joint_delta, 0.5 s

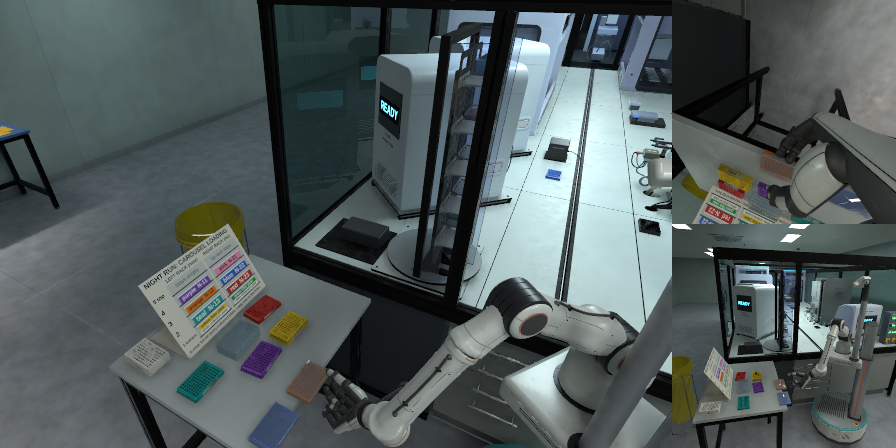R joints -78 53 93 -100 54 -59, 429 599 51, 97 24 0, 0 -1 -100, 50, tips 21 31 177, 34 102 178, 9 102 178, -14 57 94, -31 55 85. Torso joints 584. Base. Camera -278 897 1094, 77 -35 -53, -42 -91 -1

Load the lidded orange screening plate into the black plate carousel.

R503500501497498503501t500500500i500500500m500500500r500500500l500501499 B500500500
